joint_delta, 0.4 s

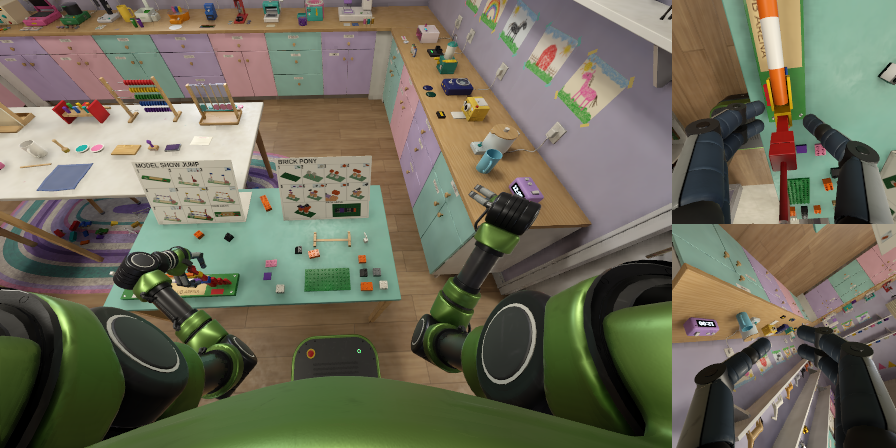R joints 31 4 134 160 92 103, 515 -473 1156, 83 -12 -54, 37 85 38, 29, tips 0 -24 146, 12 22 147, -12 22 146. L joints 49 0 107 36 -87 124, 398 482 911, 0 -5 -100, 98 -21 1, 42, tips 0 30 146, 12 -29 147, -12 -29 146. Torso joints 703. Base. Head -2 58. Camera 101 -3 1694, 53 -2 -85, -4 -100 0

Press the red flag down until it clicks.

R500500500500500500499t500499499i500500500m500500500 L499497489500512492501t500500500i500500500m500499501 B500500500 E499500
